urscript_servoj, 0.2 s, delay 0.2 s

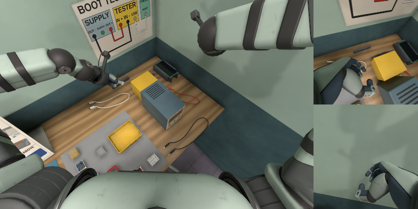R joints 153 6 31 111 54 15 73, 598 -182 1172, 69 20 -69, 45 -87 20, 15, tips 14 20 90, 14 59 92, 5 37 63, -8 34 56. L joints 122 53 54 115 46 0 39, 508 173 990, 8 -76 -64, -57 -56 60, 15, tips 14 -20 90, 14 -59 92, 5 -37 63, -9 -34 56. Torso joints 753. Base. Head 1 60. Camera 121 3 1469, 50 1 -87, 2 -100 0
servoj([2.6662, 0.0969, 0.5353, 1.9434, 0.9484, 0.2550, 1.2729]) # right
rq_move(208) # right
set_thumb([0.014, 0.020, 0.090]) # right
set_index([0.014, 0.059, 0.092]) # right
set_middle([0.005, 0.037, 0.063]) # right
set_ring([-0.008, 0.034, 0.056]) # right
servoj([2.1327, 0.9201, 0.9345, 2.0074, 0.8109, 0.0075, 0.6720]) # left
rq_move(208) # left
set_thumb([0.014, -0.020, 0.090]) # left
set_index([0.014, -0.059, 0.092]) # left
set_middle([0.005, -0.037, 0.063]) # left
set_ring([-0.009, -0.034, 0.056]) # left
set_torso([0.753])
set_base([0.000, 0.000, 0.0000])
set_head([0.0239, 1.0466])

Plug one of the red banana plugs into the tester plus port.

servoj([2.6699, 0.2347, 0.4896, 2.0410, 0.7463, 0.4078, 1.0476]) # right
rq_move(156) # right
set_thumb([0.012, 0.007, 0.093]) # right
set_index([0.013, 0.071, 0.094]) # right
set_ring([-0.009, 0.034, 0.056]) # right
servoj([2.1328, 0.9189, 0.9348, 2.0075, 0.8113, 0.0077, 0.6731]) # left
rq_move(207) # left
set_index([0.013, -0.059, 0.091]) # left
set_head([0.0232, 1.0449])
